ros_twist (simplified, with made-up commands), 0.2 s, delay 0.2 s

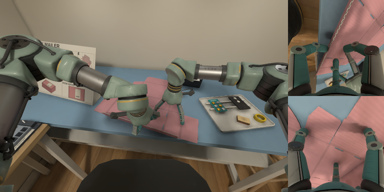R 509 -129 13, 0 0 -100, -93 36 1, 142, tips 0 -82 146, 72 42 147, -71 41 147. L 424 3 58, 38 -11 -92, 76 60 25, 42, tips 0 28 133, 26 -16 133, -25 -15 133. Base. Head 0 41. Camera 106 -1 477, 75 0 -66, 0 -100 0

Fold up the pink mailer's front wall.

right_twist: {linear: {x: 0.000, y: 0.000, z: 0.000}, angular: {x: 0.00, y: 0.00, z: 0.00}}
right_gripper: {position: 0.134}
right_thumb: {thumb_x: 0.000, thumb_y: 0.000, thumb_z: 0.000}
right_index: {index_x: -0.007, index_y: -0.006, index_z: -0.001}
right_middle: {middle_x: 0.000, middle_y: 0.000, middle_z: 0.000}
left_twist: {linear: {x: 0.106, y: 0.035, z: -0.003}, angular: {x: 0.05, y: -0.01, z: -0.19}}
left_gripper: {position: 0.039}
left_thumb: {thumb_x: 0.000, thumb_y: 0.000, thumb_z: 0.000}
left_index: {index_x: 0.001, index_y: 0.005, index_z: -0.001}
left_middle: {middle_x: 0.000, middle_y: 0.000, middle_z: 0.000}
cmd_vel: {linear: {x: 0.000, y: 0.000}, angular: {z: 0.00}}
head: {pan: 0.00, tilt: 0.00}
